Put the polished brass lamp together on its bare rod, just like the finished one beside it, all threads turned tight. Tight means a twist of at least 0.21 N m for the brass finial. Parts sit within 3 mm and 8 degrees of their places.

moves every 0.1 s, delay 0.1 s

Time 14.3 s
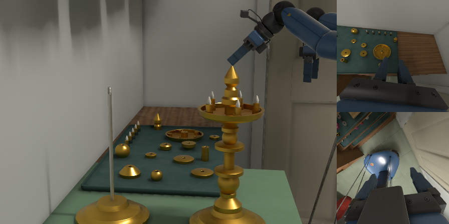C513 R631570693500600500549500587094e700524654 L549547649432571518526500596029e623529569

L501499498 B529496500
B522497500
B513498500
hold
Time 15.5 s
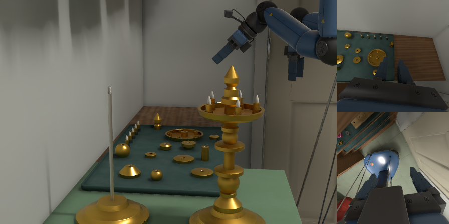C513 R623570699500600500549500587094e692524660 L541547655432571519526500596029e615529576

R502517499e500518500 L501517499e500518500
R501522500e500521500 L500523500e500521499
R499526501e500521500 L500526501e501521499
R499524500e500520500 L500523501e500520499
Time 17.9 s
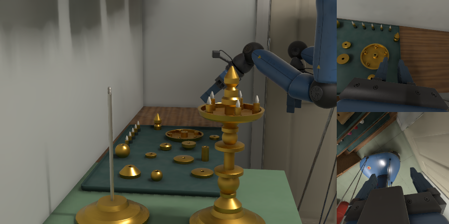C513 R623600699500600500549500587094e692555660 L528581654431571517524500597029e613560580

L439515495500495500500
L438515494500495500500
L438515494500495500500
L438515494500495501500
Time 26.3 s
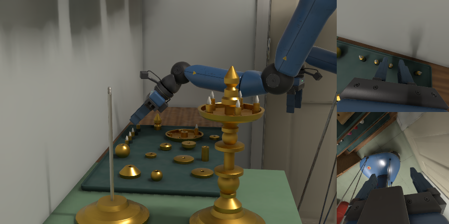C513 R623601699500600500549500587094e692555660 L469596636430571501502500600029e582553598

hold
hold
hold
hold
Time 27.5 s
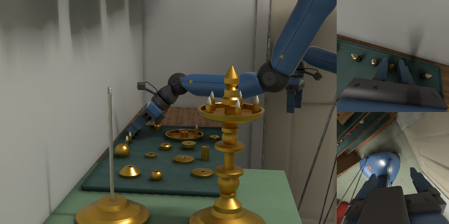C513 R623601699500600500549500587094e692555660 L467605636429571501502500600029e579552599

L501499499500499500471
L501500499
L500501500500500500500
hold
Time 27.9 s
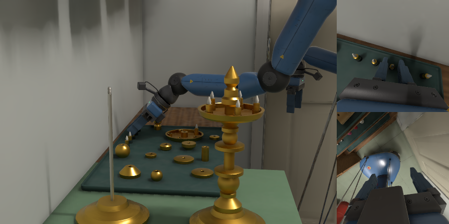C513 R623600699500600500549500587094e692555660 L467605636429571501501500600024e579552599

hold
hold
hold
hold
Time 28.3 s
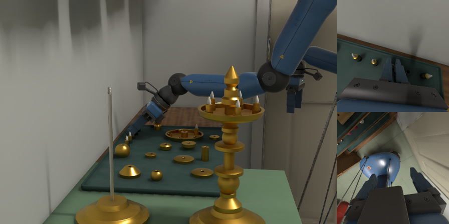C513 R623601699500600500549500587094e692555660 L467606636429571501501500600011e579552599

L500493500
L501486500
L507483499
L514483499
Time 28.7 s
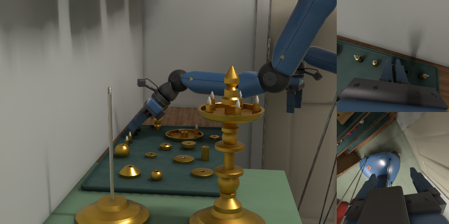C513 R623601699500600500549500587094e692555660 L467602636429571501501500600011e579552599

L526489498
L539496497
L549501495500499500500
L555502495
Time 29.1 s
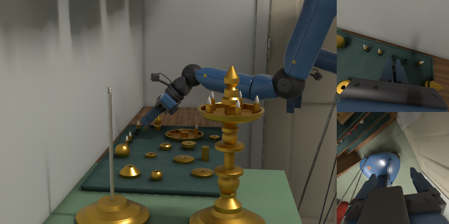C513 R623601699500600500549500587094e692555660 L481598635429571501501500600011e589556595

L558503495500499500500
L559503495500498500500
L559503495
L557503495500499500500
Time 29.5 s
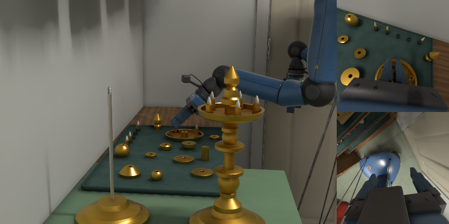C513 R623601699500600500549500587094e692555660 L507599633429571499499500600011e608560584

L551503495
L542502496
L530502498
L519502499
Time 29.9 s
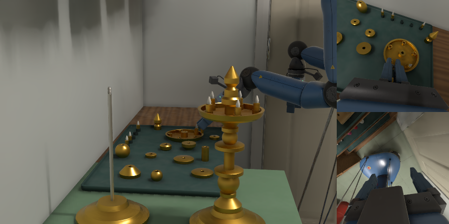C513 R623600699500600500549500587094e692555660 L529600631429570499498500600011e622559570

L509501500
hold
hold
L490500499500499500500
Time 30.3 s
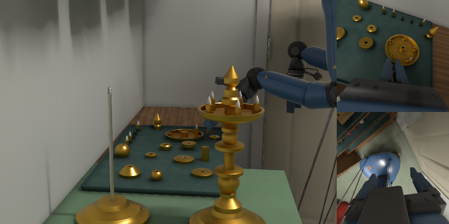C513 R623601699500600500549500587094e692555660 L531600631429571499498500600011e622559569

L480500499
L477500500
L480501500
L487502500
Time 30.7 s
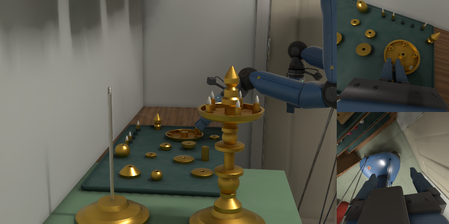C513 R623600699500600500549500587094e692555660 L523600630429571498497500600011e620559573

L494503500
L499504500
L500504500
L500505500
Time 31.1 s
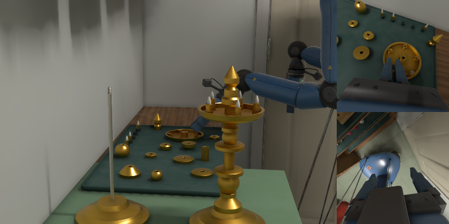C513 R623600699500600500549500587094e692555660 L521602630429571498497500600011e619560575

L500506500
L500505500
L500503500500500500514
hold
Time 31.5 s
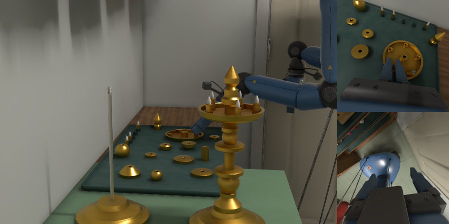C513 R623601699500600500549500587094e692555660 L521604630429571498497500600011e619560575

hold
L500501500
hold
hold
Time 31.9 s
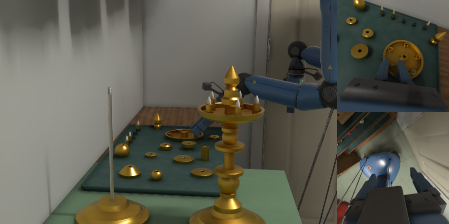C513 R623601699500600500549500587094e692555660 L521605630429571498497500600025e619560575

hold
L500491500
L498482499
L489481498
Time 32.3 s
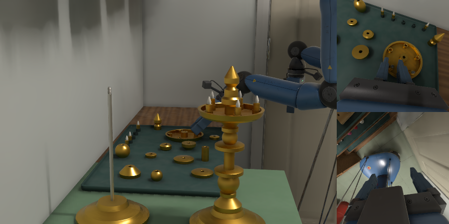C513 R623600699500600500549500587094e692555660 L520602630429571498497500600025e619560575

L478485497500500500504
L465491496500499500500
L454497495
L446499494500499500500
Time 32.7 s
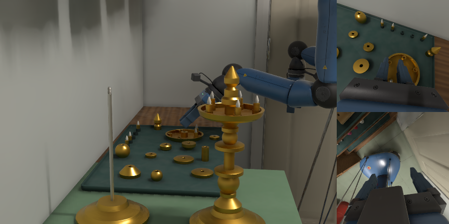C513 R624600699500600500549500587094e692555660 L509597629429571498497500600028e614560580

L443499492500498500500
L442498492
L444498493500499501500
L450498493500499501500
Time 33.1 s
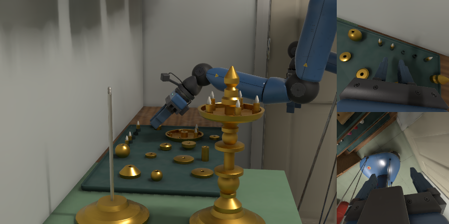C513 R623600699500600500549500587094e692555660 L483597625430571496495500600029e598559589

L458498494500499500500
L470498497500499500500
L481499498
L491500499
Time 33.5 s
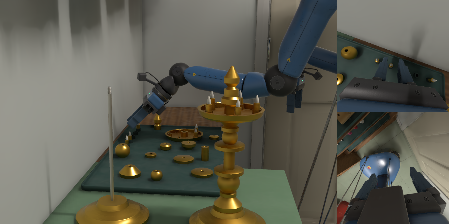C513 R623601699500600500549500587094e692555660 L467596623429571495493500600029e583554594

hold
L500499500
hold
L500501500
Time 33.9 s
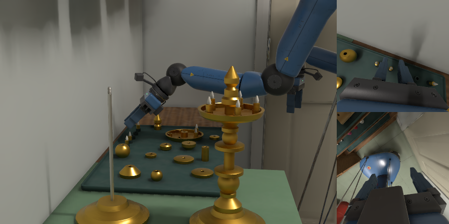C513 R623600699500600500549500587094e692555660 L466596623429571495493500600029e581554595

L500510500
L500519500
L501521500
L501517501
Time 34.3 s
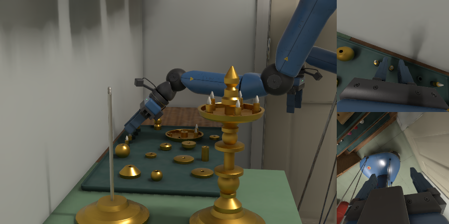C513 R623601699500600500549500587094e692555660 L465603623429571495493500600029e580554595

L500510501
L500503500
hold
L501499499500500500471
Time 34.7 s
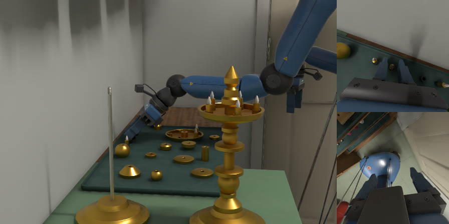C513 R623601699500600500549500587094e692555660 L466605623429570495493500600029e580553595

L500500500
hold
hold
hold
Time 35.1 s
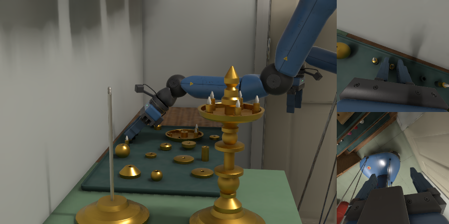C513 R623600699500600500549500587094e692555660 L466605623429570495493500600017e580553595

hold
hold
hold
L500493500
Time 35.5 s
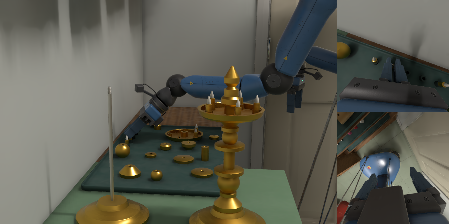C513 R623600699500600500549500587094e692555660 L466605623429570495493500600011e580553595

L502485500
L509480504
L518479509
L531483517500499500500
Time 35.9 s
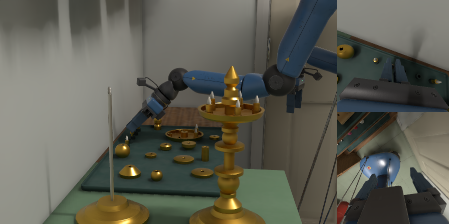C513 R623601699500600500549500587094e692555660 L468599624429570495493500600011e582554595

L544489524
L552494528
L556499530500499500500
L557505530
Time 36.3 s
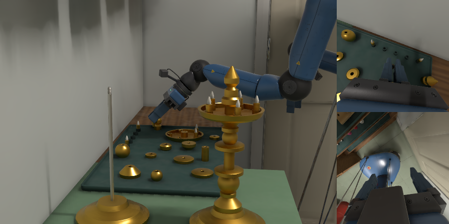C513 R623601699500600500549500587094e692555660 L488594635429570495492500600011e594558593

L556509529500499499500
L551510527500499499500
L544510524
L533509517
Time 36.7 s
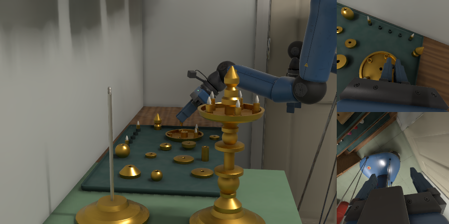C513 R623600699500600500549500587094e692555660 L513598649429571493490500600011e605559590

L521507511
L510503506
hold
hold
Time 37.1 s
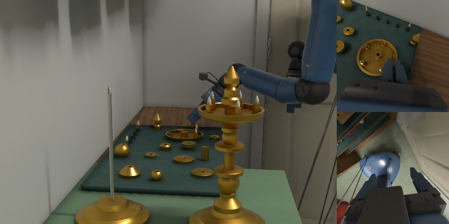C513 R623600699500600500549500587094e692555660 L519600652430571493491500600011e606560590

hold
L489500499
L479500498
L477500498
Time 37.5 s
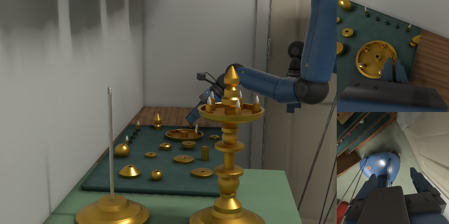C513 R624600699500600500549500587094e692555660 L516600651430571493491500600011e605559591

L480501498
L487502499
L494503500
L498504499
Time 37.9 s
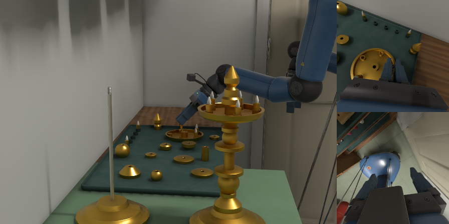C513 R623601699500600500549500587094e692555660 L508601651430571493491500600011e602559594

L500505500
L500505500
L500505500
L500504500
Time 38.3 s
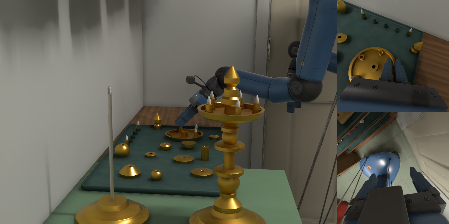C513 R623600699500600500549500587094e692555660 L508603651430571493491500600011e602559594

L500503500500499500514
L500502500
hold
hold
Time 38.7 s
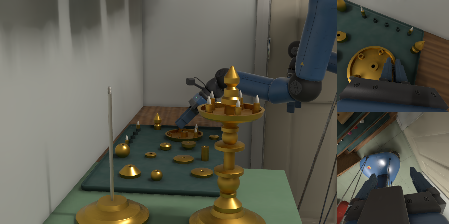C513 R623600699500600500549500587094e692555660 L508604651430571493490500599018e601559594

hold
L500500500
hold
hold
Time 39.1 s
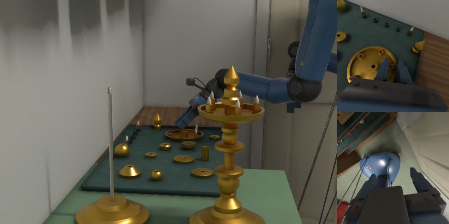C513 R623601699500600500549500587094e692555660 L508605651430571493490500599025e601559594

L500491499
L498482498
L491482492500499500500
L482486484500498500504
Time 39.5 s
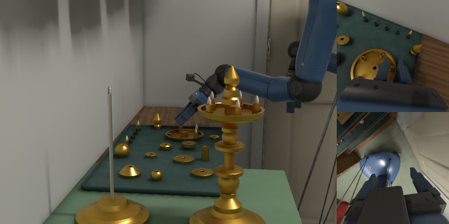C513 R623601699500600500549500587094e692555660 L507600650430571493490500599025e601559594

L471492474500496500500
L462496466500494500500
L457499461500493500500
L455499459500493501500
